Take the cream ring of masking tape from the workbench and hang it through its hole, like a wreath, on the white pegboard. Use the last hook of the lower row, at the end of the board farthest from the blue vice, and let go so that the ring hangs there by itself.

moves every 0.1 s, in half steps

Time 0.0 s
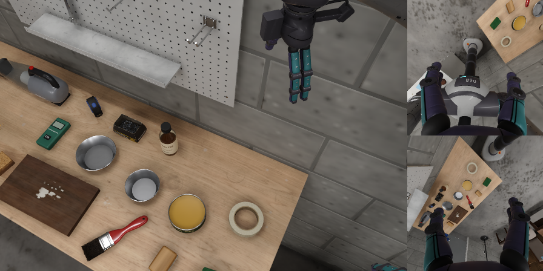C558 R527593337499600500531500405083t500450596i508549597m492549597e575575325 L548597260499600500470500595083t500550596i508451597m492451597e589583235

hold
R500504500 L500504500
R500516500e500516500 L500516500e500516500
R501532499e500534500 L501532499e500534500
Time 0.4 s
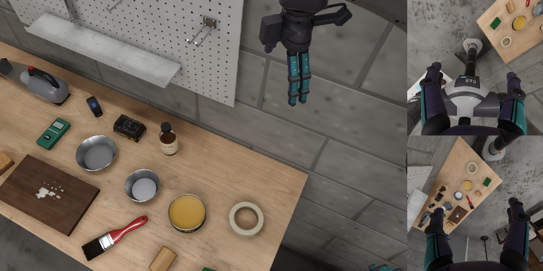C558 R526594337499600500531500405083t500450596i508549597m492549597e575576325 L548598260499600500470500595083t500550596i508451597m492451597e589584234

R501546499e503544500 L501546499e501544496
R501552501e506542500 L500552500e503542491
R501548501e504540498 L501550501e503540494
R500544500e501540499 L503544500e501540496
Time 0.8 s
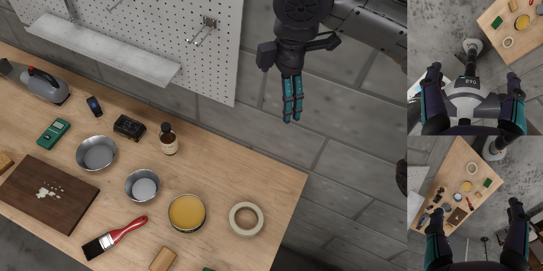C558 R527606337499600500531500405083t500450596i508549597m492549597e576585325 L548610260500600500470500595083t500550596i508451597m492451597e589593233

R501540499e500542500 L501538499e500542500
R501540499e499542501 L500538500e500544503
R500540500e499542501 L500542500e499542501
R500534500e496542502 L500536500e499542504
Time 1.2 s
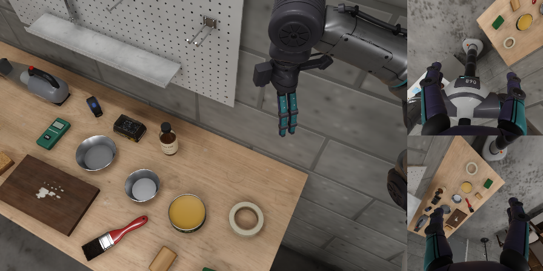C558 R526615337500600500531500405083t500450596i508549597m492549597e576594325 L548619260500600500470500595083t500550596i508451597m492451597e589602233

R500522500e492538500 L500522500e498538511
Le499520510
hold
hold
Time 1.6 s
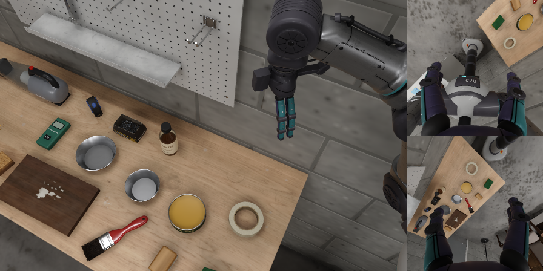C558 R526617337500600500531500405083t500450596i508549597m492549597e575599325 L548620260499600500470500595083t500550596i508451597m492451597e589606235

hold
hold
R503524500500500503500t500503500i500497500m500497500
R506552500499500504500t500506500i500494500m500494500e532488469
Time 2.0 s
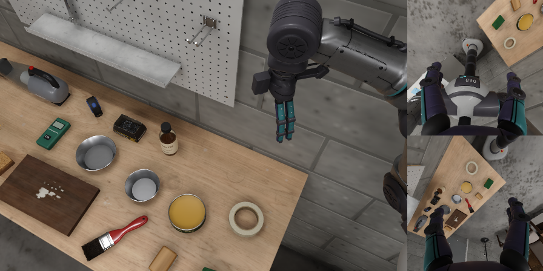C558 R527620337498600500531500405083t500452596i508547597m492547597e576598325 L548621260500600500470500595083t500550596i508451597m492451597e589606235

R511576500497500506500t500509500i500491500m500491500e529490445 L503500500
R511592500497502509500t500511500i500490500m500490500e524494443
R511604500496502510500t500510500i500489500m500489500e520496456
R511608500496502510500t500508500i500489500m500489500e510500469
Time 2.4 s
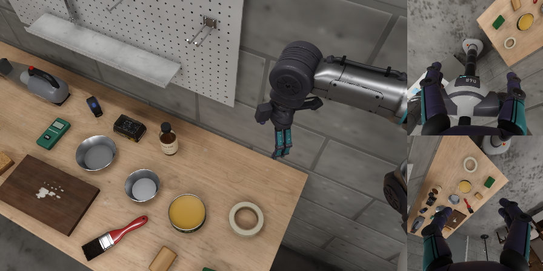C558 R529640337492600498530500405061t500464596i508535597m492535597e582597314 L548621260500600500470500595083t500550596i508451597m492451597e589606235

R513610501497502509500t500506500i500490500m500490500e499504472
R513610501499502510500t500505500i500496500m500496500e490504485
R511610500499502510500t500505500i500497500m500497500e485502505
R511610500497500509500t500499500i500497499m500497499e480504525
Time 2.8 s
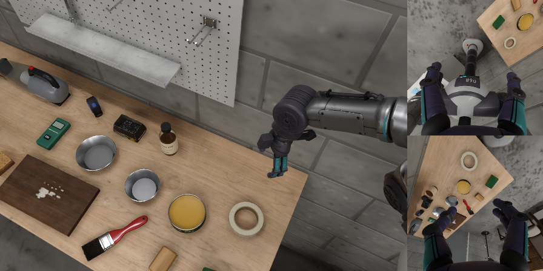C558 R531664337485599496529501404048t500469597i508529597m492529597e580597311 L548621260500600500470500595083t500550596i508451597m492451597e589606235

R510610501496500510500t500510499i500487498m500487498
R510610501496502510500t500499500i500499500m500499500
R510610501499502510500t500502499
R511610500499502510500t500500499i500504501m500504501
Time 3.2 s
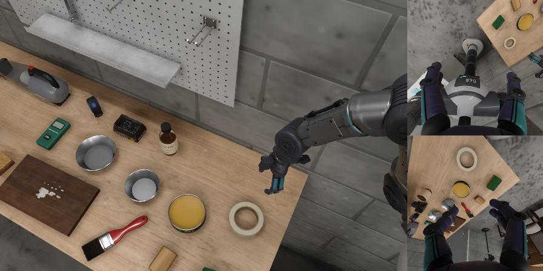C558 R533688337478597494528500404043t500471596i508525597m492525597e573600324 L548621260500600500470500595083t500550596i508451597m492451597e589606235

R510608501499502510500t500501500i500503500m500503500
R510608501498500511500
R508610500498500511500e447590604
R507610498496502510500
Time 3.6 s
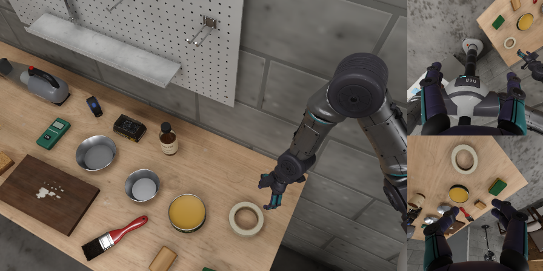C558 R535711337471595492527500404044t500472596i508527597m492527597e562614347 L548621261500600500470500595083t500550596i508451597m492451597e589606235

R506608497496502510500
R507610498498500511500e468620558
R508610500498500511500
R508610500496502510500
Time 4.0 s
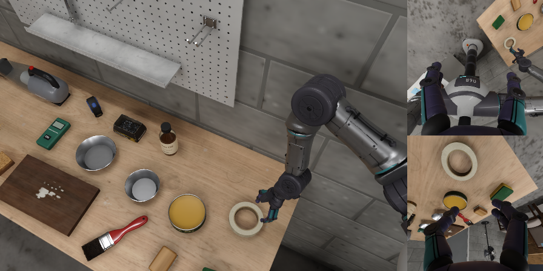C558 R536735336464593490527500404044t500472596i508527597m492527597e555640359 L548621260500600500470500595083t500550596i508451597m492451597e589606235

R509604503497502509500
R507598504499502507500e488596492
R506596503500502506500e473588464
R506596497
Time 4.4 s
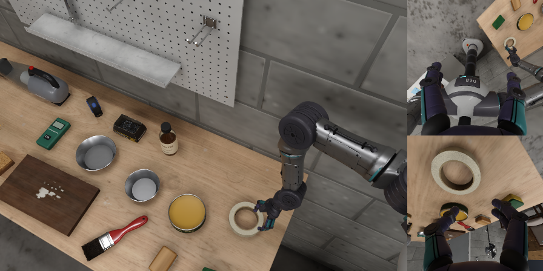C558 R536754337459591490525501403044t500472596i508527597m492527597e552662359 L548621260500600500470500595083t500550596i508451597m492451597e589606235

R507586498
R507568498499500499500
R506542500
hold
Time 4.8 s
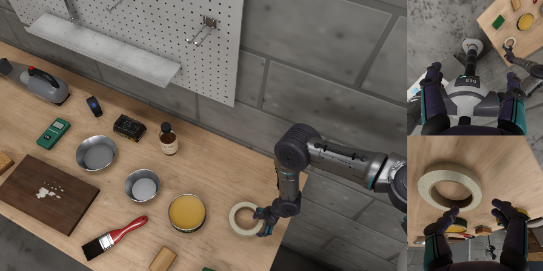C558 R537768337459591489525500403044t500472596i508527597m492527597e551675353 L548621260500600500470500595083t500550596i508451597m492451597e589606235

hold
hold
R491514495t500501500i500499500m500499500
R483532492t500504500i500496500m500496500
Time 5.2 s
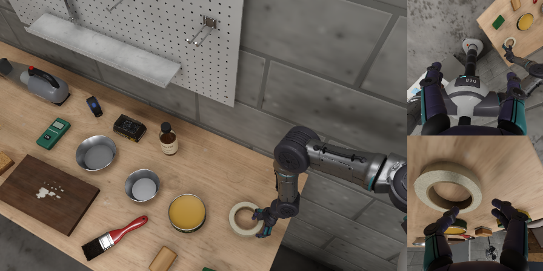C558 R537770337459591489525500403044t500472596i508527597m492527597e551676352 L548621260500600500470500595083t500550596i508451597m492451597e589606235

R478542491i500497500m500497500
R483544492500498500500t500513497i500490498m500490498
R490540496t500502500i500498500m500498500
R496532499t500503500i500496500m500496500
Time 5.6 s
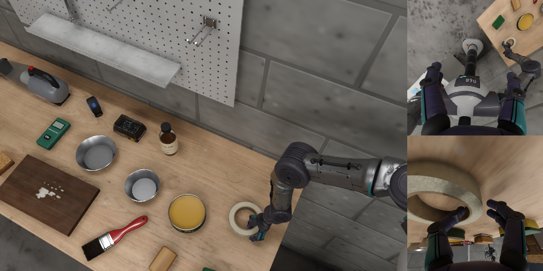C558 R533779335459591489526500403029t500480595i508521596m492521596e552684346 L548621260500600500470500595083t500550596i508451597m492451597e589606235

R499516499t500503501i500496501m500496501
hold
R501500499t500505500i500495500m500495500
Rt500505500i500495500m500495500
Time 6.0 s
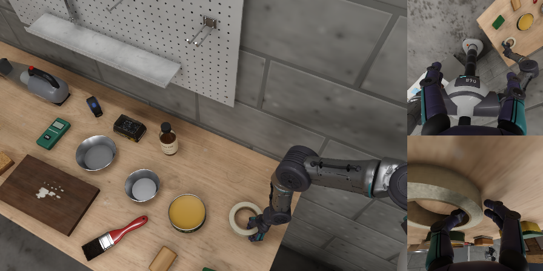C558 R533781335459591489526500403021t500484596i508517597m492517597e552687345 L548621260500600500470500595083t500550596i508451597m492451597e589606235

R500500500t500505500i500495500m500495500
Rt500505500i500495500m500495500
Rt500505500i500495500m500495500
Rt500500499i500495500m500499500
Rt500507497i500495498m500495498
Rt500518491i500487494m500486494
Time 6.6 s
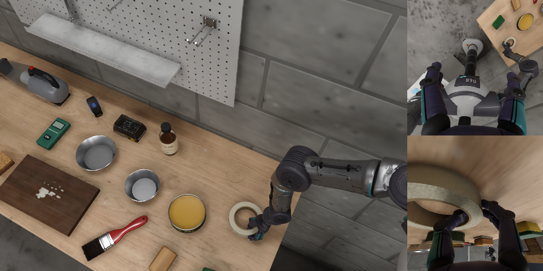C558 R533781335459591489526500403013t500488596i508511597m492512597e552687345 L548621260500600500470500595083t500550596i508451597m492451597e589606235

R500496500t500527482i500480489m500479489
R500480500t500528480i500478488m500477488
R500462500i500478488
R497440500508502500500e476442516
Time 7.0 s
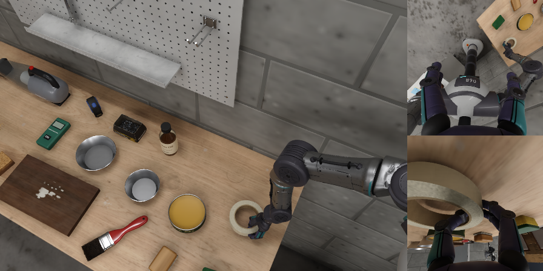C558 R533775335459591490526501403010t500490595i508511596m492511596e551683346 L548621260500600500470500595083t500550596i508451597m492451597e589606235

R494420500517502497500
R487406502525500494500
R482398505534500493500
R473396511538502492500
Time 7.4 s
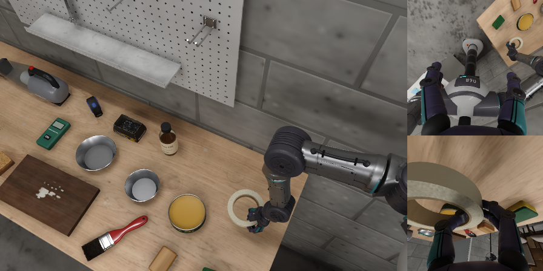C558 R530758335463593505526515405010t500490595i508511596m492511596e542664343 L548621260500600500470500595083t500550596i508451597m492451597e589606235

R468396517539504490500e469392425
R462398520538502492500
R458400521539502493500
R455400524539502493500e507428358
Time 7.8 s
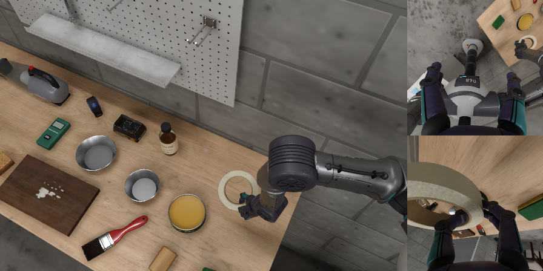C558 R522734341470589535526543414010t500490595i508511596m492511596e538642325 L548621260500600500470500595083t500550596i508451597m492451597e589606235

R451402526538504492500e522454345
R450404527538504492500
R449406528537502493500
R446406529537500493500e536548394
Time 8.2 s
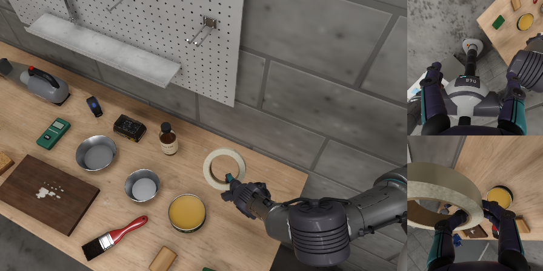C558 R513716347476579556528561425010t500490595i508511596m492511596e544639294 L548621260500600500470500595083t500550596i508451597m492451597e589606235

R447406530537502493500
R449408534538504492500
R449408537537502493500
R450408538537502493500t500526482i500477487
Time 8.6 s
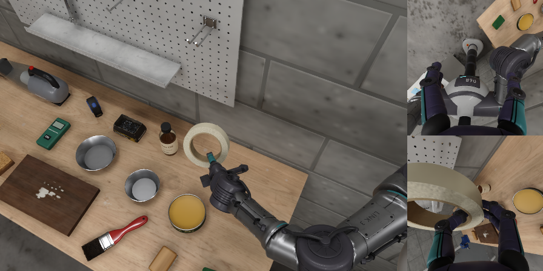C558 R500694355481561577531578446010t500490595i508511596m492511596e547648285 L548621260500600500470500595083t500550596i508451597m492451597e589606235

R452410543535502492500
R452410543535502492500
R453410544537502493500
R456410547537502493500
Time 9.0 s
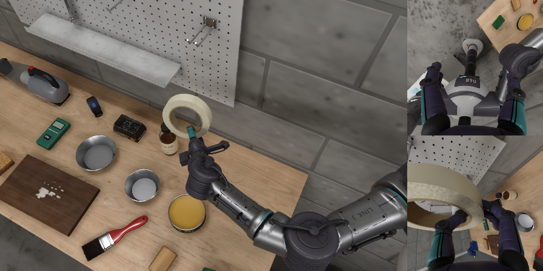C558 R490674364485540590535588467010t500490595i508511596m492511596e542651292 L548621260500600500470500595083t500550596i508451597m492451597e589606235

R460410548534502493500
R467414546532502492500e481502559
R474420545528500493500e481500559
R486432539518500495500
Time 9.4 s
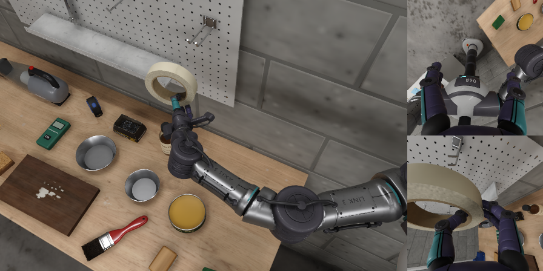C558 R484656374488520597540590486010t500490595i508511596m492512596e538652305 L548621260500600500470500595083t500550596i508451597m492451597e589606235

R495448528510500498500
R500470514
hold
hold
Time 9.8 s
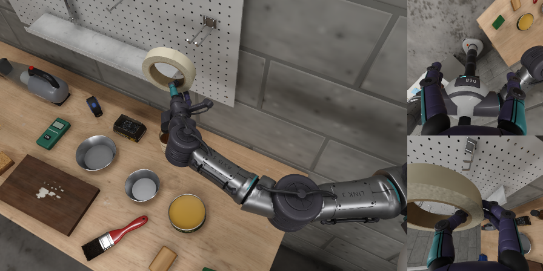C558 R483651377488518598541591488010t500490595i508511596m492512596e537649309 L548621260500600500470500595083t500550596i508451597m492451597e589606235

hold
R506510520499504501500
R511522538499506501500
R516528553499508501500
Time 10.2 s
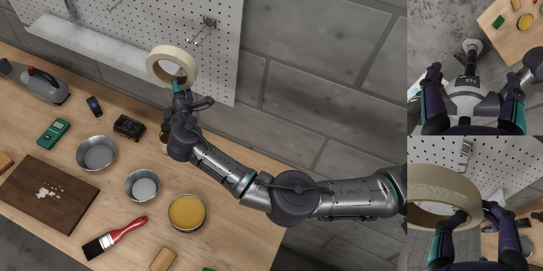C558 R485654382491518598540591487010t500490595i508511596m492512596e537650312 L548621260500600500470500595083t500550596i508451597m492451597e589606235

R519528559499510501500
R522524562497510500500
R522516559497508500500
R523508554499506501500
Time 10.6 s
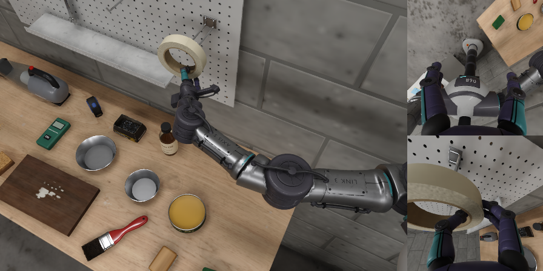C558 R489659395498520598538591483010t500490595i508511596m492512596e536652321 L548621260500600500470500595083t500550596i508451597m492451597e589606235

R526504552499506501500
R526502549
R524500545
R524500542
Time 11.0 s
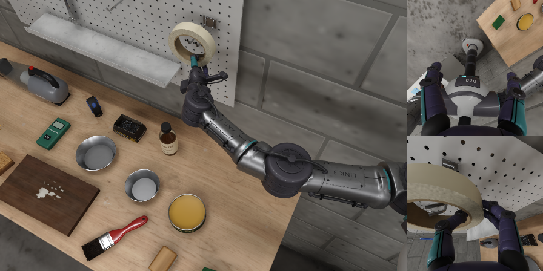C558 R494659405499520598538591481010t500490595i508511596m492512596e537652327 L548621260500600500470500595083t500550596i508451597m492451597e589606235

R521502539
R517514532
R512526522
R507530510
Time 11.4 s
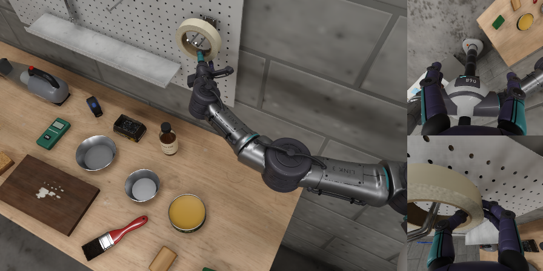C558 R497662411499520598538591481010t500490595i508511596m492512596e537653330 L548621260500600500470500595083t500550596i508451597m492451597e589606235

R503530503
R500526500
R500520500t500525483i500477486m500477487
R501510499
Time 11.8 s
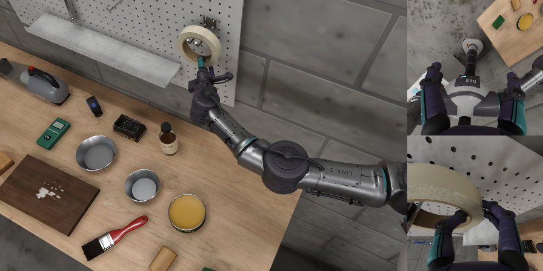C558 R498668412499520598538591481010t500490595i508511596m492512596e537657331 L548621260500600500470500595083t500550596i508451597m492451597e589606235

hold
R501500499
hold
Rt500520489i500482491m500482492
Rt500507497i500493498m500493498
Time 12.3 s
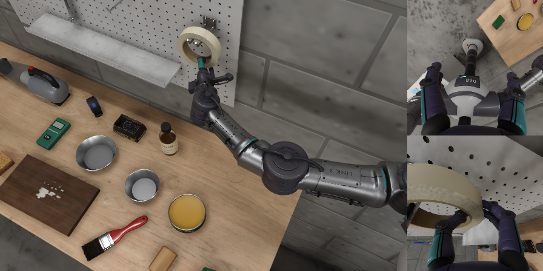C558 R498669412499520598538591481010t500490595i508511596m492512596e537657330 L548621260500600500470500595083t500550596i508451597m492451597e589606235

Rt500499500i500500501m500501500
Ri500501500
hold
Rt500500499i500500499m500500499
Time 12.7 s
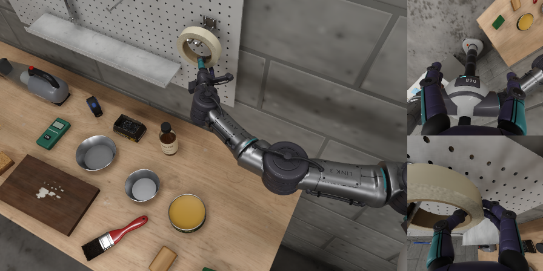C558 R498669412499520598538591481014t500488596i508513597m492514597e537657330 L548621260500600500470500595083t500550596i508451597m492451597e589606235

Rt500498500i500502500m500502500
Rt500494500i500505500m500505500
Rt500493501i500506500m500505500
Rt500495501i500504500m500503500
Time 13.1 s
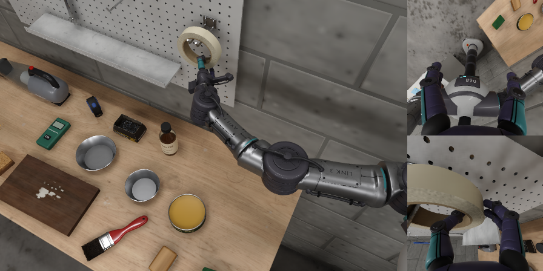C558 R498669412499520598538591481022t500483596i508517597m492517597e537657330 L548621260500600500470500595083t500550596i508451597m492451597e589606235

hold
hold
Rt500498500i500501500m500502500
R495498487t500495500i500505500m500505500
R491498472t500492500i500508500m500508500
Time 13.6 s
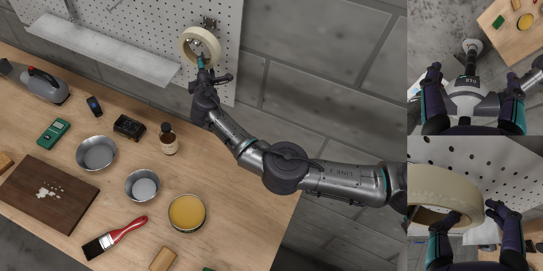C558 R497669411499520598538591481029t500479596i508519597m492520597e537657330 L548621260500600500470500595083t500550596i508451597m492451597e589606235

R487498452t500490500i500511500m500511500e496506461
R485500437t500488500i500512500m500512500e494512451
R488500425t500490500i500510500m500510500e498508438
R492498418
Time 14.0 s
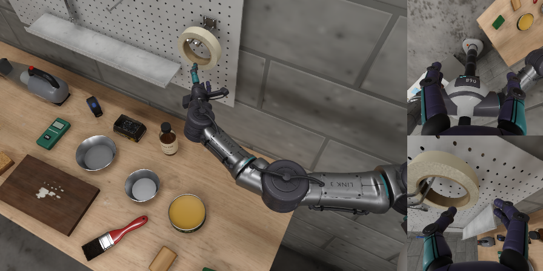C558 R494669398499520598538591481053t500467596i508532597m492532597e536659319 L548621260500600500470500595083t500550596i508451597m492451597e589606235

R495498427
R498500443
R501500470m500501500
hold
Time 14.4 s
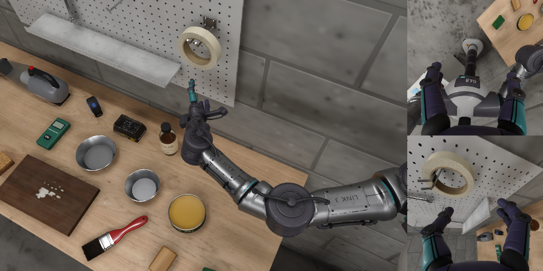C558 R494669386499520598538591481059t500464596i508535597m492535597e537658309 L548621260500600500470500595083t500550596i508451597m492451597e589605234

hold
hold
hold
hold
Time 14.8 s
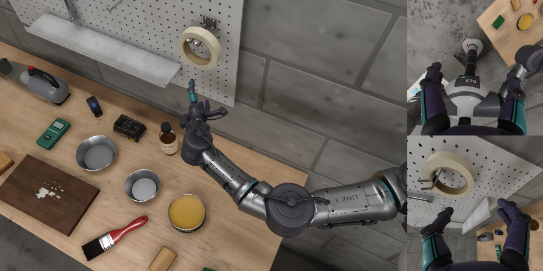C558 R494669386499520598538591481059t500464596i508535597m492535597e537658309 L548621260500600500470500595083t500550596i508451597m492451597e589605234

hold
hold
hold
hold
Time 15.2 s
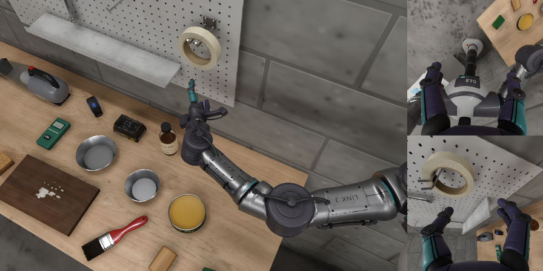C558 R494669386499520598538591481059t500464596i508535597m492535597e537658309 L548621260500600500470500595083t500550596i508451597m492451597e589605234

done
